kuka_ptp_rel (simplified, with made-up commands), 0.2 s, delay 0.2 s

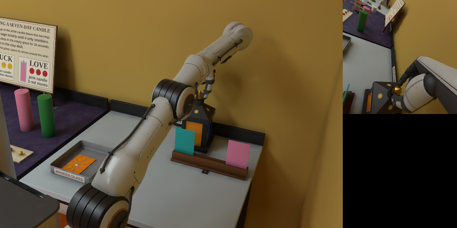R joints 3 52 29 2 106 -105, 788 101 1102, -1 1 -100, 33 94 0, 15, tips 21 41 177, 21 93 178, 9 61 105, -14 57 94, -30 56 84. Torso joints 488. Base. Camera -410 -451 1667, 77 44 -45, 51 -86 4

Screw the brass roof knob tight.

PTP_REL {A1 -0.05, A2 -0.41, A3 0.73, A4 0.22, A5 -0.63, A6 0.64}
GRIP(7.6)
SET_thumb({thumb_x 0.0, thumb_y 1.4, thumb_z 0.0})
SET_index({index_x 0.1, index_y 2.7, index_z 0.3})
